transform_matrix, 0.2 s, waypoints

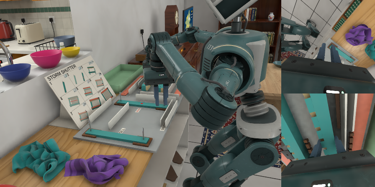R 549 -471 47, 0 0 -100, 100 6 0, 40. L 256 330 254, 0 0 -100, 91 41 0, 18. Base. Camera 44 1078 616, 33 -86 -39, -94 -34 -5
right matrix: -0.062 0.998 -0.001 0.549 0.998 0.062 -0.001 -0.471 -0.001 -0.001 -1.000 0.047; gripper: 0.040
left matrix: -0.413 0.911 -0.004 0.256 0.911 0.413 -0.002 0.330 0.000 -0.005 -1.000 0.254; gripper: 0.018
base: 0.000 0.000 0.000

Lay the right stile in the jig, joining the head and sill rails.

right matrix: -0.186 0.983 -0.001 0.542 0.983 0.186 -0.001 -0.452 -0.001 -0.001 -1.000 0.077; gripper: 0.000
left matrix: -0.415 0.910 0.002 0.256 0.910 0.415 0.011 0.329 0.010 0.007 -1.000 0.255
base: 0.000 0.000 -0.001
